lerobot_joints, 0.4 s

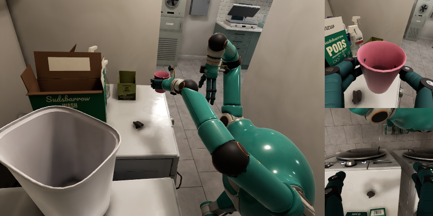R joints 40 144 35 98 -23 114 137, 261 -242 260, 0 0 -100, 0 100 0, 126, tips 0 -75 146, 12 74 147, -12 74 147. L joints 153 30 -82 79 -79 28 -61, 461 -312 276, 30 -89 -34, -95 -33 1, 56, tips 0 39 145, 12 -34 146, -12 -34 146. Torso joints 383. Camera 601 517 702, -16 -81 -57, -99 12 10
{"right_j1.pos": 40.4, "right_j2.pos": 144.3, "right_j3.pos": 34.9, "right_j4.pos": 98.0, "right_j5.pos": -23.2, "right_j6.pos": 113.6, "right_j7.pos": 137.0, "right_grip.pos": 100, "right_thumb_x.pos": 0.0, "right_thumb_y.pos": -74.9, "right_thumb_z.pos": 145.6, "right_index_x.pos": 11.5, "right_index_y.pos": 73.6, "right_index_z.pos": 146.7, "right_middle_x.pos": -11.5, "right_middle_y.pos": 73.6, "right_middle_z.pos": 146.7, "left_j1.pos": 153.4, "left_j2.pos": 30.0, "left_j3.pos": -81.8, "left_j4.pos": 79.5, "left_j5.pos": -79.1, "left_j6.pos": 28.2, "left_j7.pos": -61.4, "left_grip.pos": 45, "left_thumb_x.pos": 0.0, "left_thumb_y.pos": 39.3, "left_thumb_z.pos": 145.1, "left_index_x.pos": 11.5, "left_index_y.pos": -33.7, "left_index_z.pos": 146.3, "left_middle_x.pos": -11.5, "left_middle_y.pos": -34.2, "left_middle_z.pos": 146.4, "t1.pos": 383.0}

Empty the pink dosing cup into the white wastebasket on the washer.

{"right_j1.pos": 40.3, "right_j2.pos": 144.3, "right_j3.pos": 34.9, "right_j4.pos": 98.0, "right_j5.pos": -23.2, "right_j6.pos": 113.6, "right_j7.pos": 137.0, "right_grip.pos": 100, "right_thumb_x.pos": 0.0, "right_thumb_y.pos": -74.9, "right_thumb_z.pos": 145.6, "right_index_x.pos": 11.5, "right_index_y.pos": 73.6, "right_index_z.pos": 146.8, "right_middle_x.pos": -11.5, "right_middle_y.pos": 73.6, "right_middle_z.pos": 146.8, "left_j1.pos": 157.0, "left_j2.pos": 35.5, "left_j3.pos": -79.8, "left_j4.pos": 75.6, "left_j5.pos": -80.4, "left_j6.pos": 39.4, "left_j7.pos": -57.7, "left_grip.pos": 33, "left_thumb_x.pos": 0.0, "left_thumb_y.pos": 26.7, "left_thumb_z.pos": 143.2, "left_index_x.pos": 11.5, "left_index_y.pos": -23.0, "left_index_z.pos": 144.4, "left_middle_x.pos": -11.5, "left_middle_y.pos": -23.4, "left_middle_z.pos": 144.5, "t1.pos": 383.3}
